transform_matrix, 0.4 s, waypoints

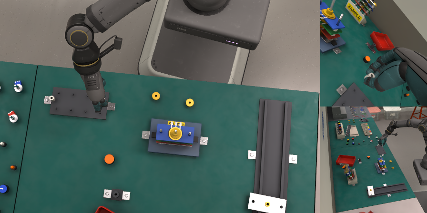R 476 -178 116, 5 8 -100, 94 33 7, 6, tips 12 30 104, 18 48 105, 3 50 104. Base. Camera 703 50 1344, -20 -6 -98, -27 96 -1
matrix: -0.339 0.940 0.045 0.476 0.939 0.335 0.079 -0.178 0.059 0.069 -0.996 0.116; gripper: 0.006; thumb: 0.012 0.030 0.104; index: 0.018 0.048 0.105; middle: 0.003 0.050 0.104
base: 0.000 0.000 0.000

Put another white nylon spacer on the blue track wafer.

matrix: -0.337 0.940 0.046 0.488 0.940 0.333 0.076 -0.053 0.056 0.069 -0.996 0.147; gripper: 0.000; thumb: 0.014 0.036 0.103; index: 0.017 0.042 0.103; middle: 0.004 0.048 0.104
